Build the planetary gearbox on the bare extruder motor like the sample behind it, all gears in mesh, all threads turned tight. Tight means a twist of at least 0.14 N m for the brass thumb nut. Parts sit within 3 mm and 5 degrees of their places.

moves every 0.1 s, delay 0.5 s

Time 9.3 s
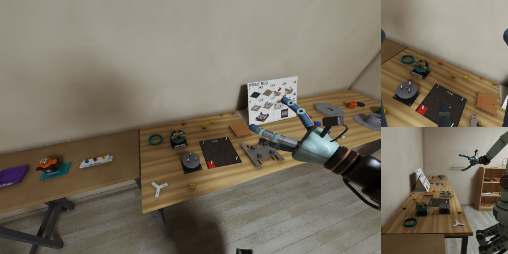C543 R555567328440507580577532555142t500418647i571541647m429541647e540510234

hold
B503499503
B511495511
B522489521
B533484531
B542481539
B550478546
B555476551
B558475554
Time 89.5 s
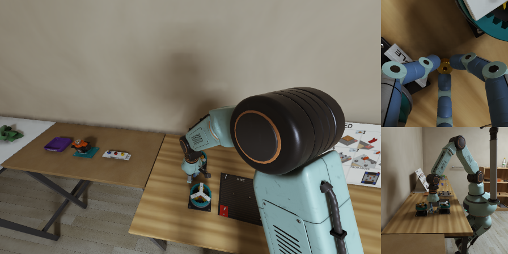C543 R505656334500600499405500468015t500485646i514508646m486508647e536529284

R515485472499468499500t500508496i491495495m510493494
R514496475499468499500t500509496i490495495m511493494
R511505481500468500500t500510495i489494494m512493493
R507509488500472500500
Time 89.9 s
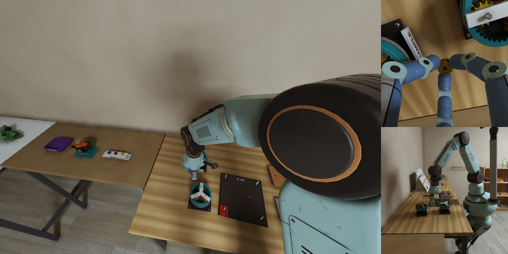C543 R507640329500600500421500438015t500485646i514508646m486508647e541520274

R503509494499477499500
R501508497499483499500t500509496
R500505499500488500500t500506498i492497497m508494496
R500502500t500506497
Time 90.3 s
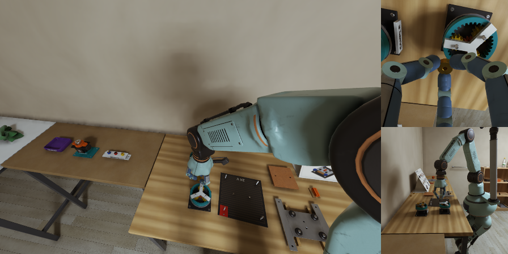C543 R514633318500600500459500409015t500486646i514508646m486508646e548513262

hold
R500500500500500500500t500507497m508495496
hold
hold
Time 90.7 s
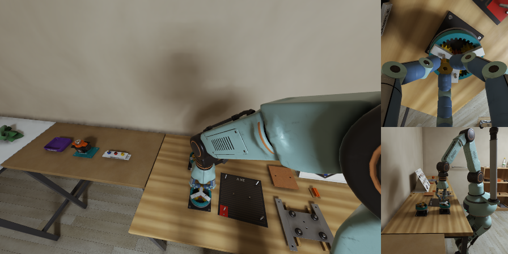C543 R516637314501600499494500400015t500486646i514508646m486508646e548513262

R500502501
R500504501
R500504501
R500503501
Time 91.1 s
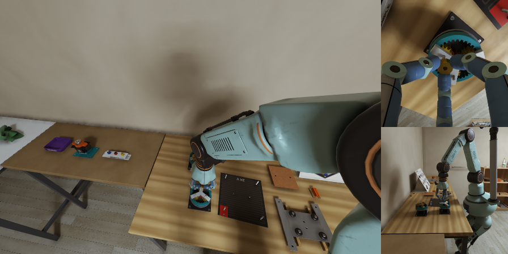C543 R516637314500600500499500400015t500486646i514508646m486508646e548513262

R500503501
R500504500
R500504500
R500504500
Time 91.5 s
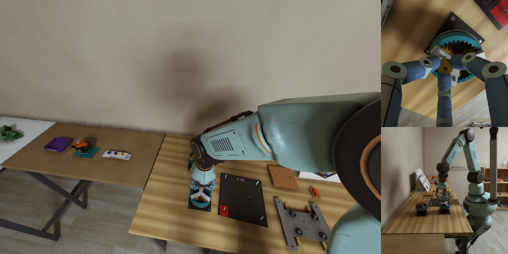C543 R516638315500600500499500400015t500486646i514508646m486508646e547514263

R500504500
R500503500
R500502500i493495496
hold
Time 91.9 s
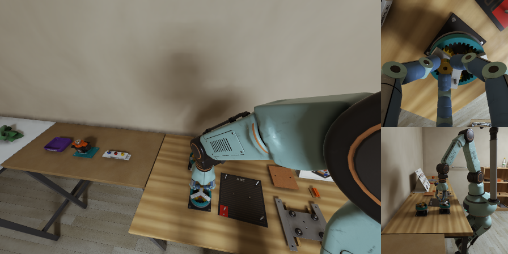C543 R516639315500600500499500400015t500486646i514508646m486508646e547514264

Ri492495496m509495495
Rt500508496i491495495m511494494
Rt500509496i489494495m512493494
Ri489494494
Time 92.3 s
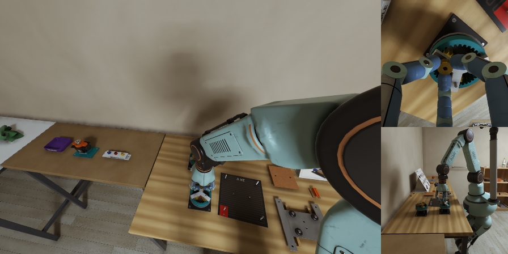C543 R516641315500600500499500400015t500486646i514508646m486508646e546515265

R500501500500502500500m512493494
R500501500500512500500
R500501500500524500500
R500501500500539500500
R500501500500551500500
R501501500500555500500
R501501500500556500500
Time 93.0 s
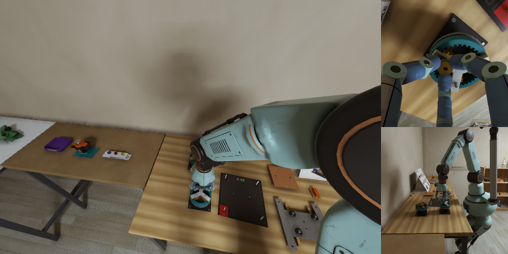C543 R516641315500600500496500400015t500486646i514508646m486508646e546515265

R500501500500556500500
R500501499500557500500i487495494m510491494
R500501499500557500500
R500501500500556500500
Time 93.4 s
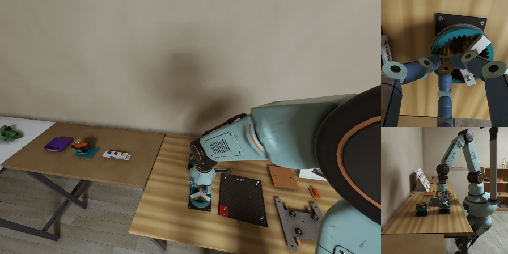C543 R516641315500600500438500421015t500486646i514507646m487509646e546515265

R500501500500556500500
R500501500500557500500
R500500500500557500500
R500500500500556500500
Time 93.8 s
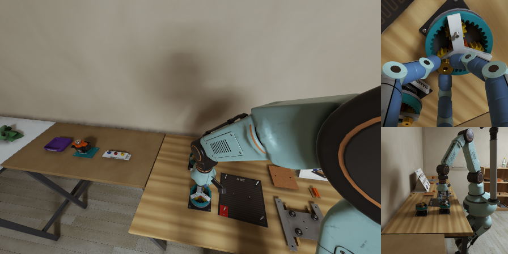C543 R516641315500600500400500493015t500486646i514507646m487508646e546515265

R500501500501556500500
R500501500501556500500
R500500500500556501500
R500500501500555501500
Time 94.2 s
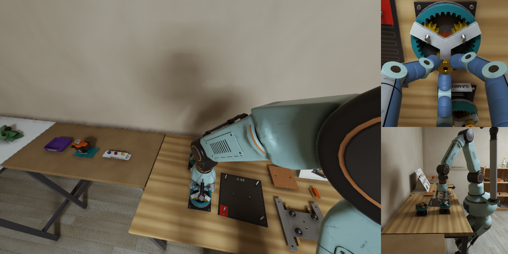C543 R516641314500600500428500569015t500486646i514508646m486508646e547515265

R500501501500556500500
R500501500500556500500i487496494
R500500500500556500500
R500500500500556500500
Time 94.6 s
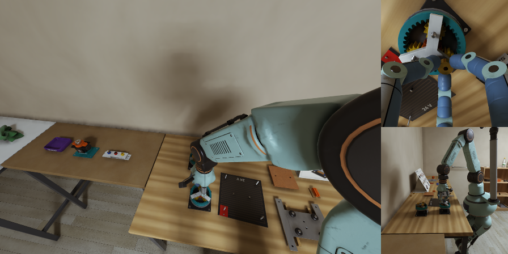C543 R516641314500600500503500600015t500486646i514508646m486508646e547514264

R500501500500556500500
R500501500500555500500
R501500500500556500500
R501500500500555500500
